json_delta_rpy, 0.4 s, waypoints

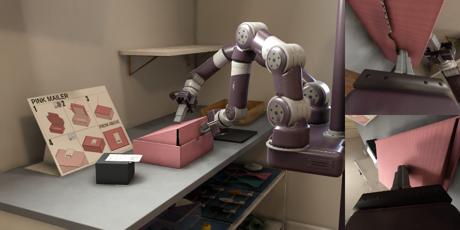R 571 -40 932, 3 70 -71, -1 -71 -70, 0. L 441 -23 909, 75 -45 -48, 41 -25 88, 0. Base. Camera -262 1520 1303, 47 -86 -19, -88 -48 0

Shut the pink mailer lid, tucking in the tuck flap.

{"right": {"position": {"x": -1.9, "y": 0.4, "z": -9.1}, "rotation": {"roll": -0.2, "pitch": 0.5, "yaw": 0.0}}, "left": {"position": {"x": -10.7, "y": 1.0, "z": 4.7}, "rotation": {"roll": -0.2, "pitch": -0.6, "yaw": -0.5}}, "base": {"forward": 0.0, "left": 0.1, "turn_left": 0.0}}
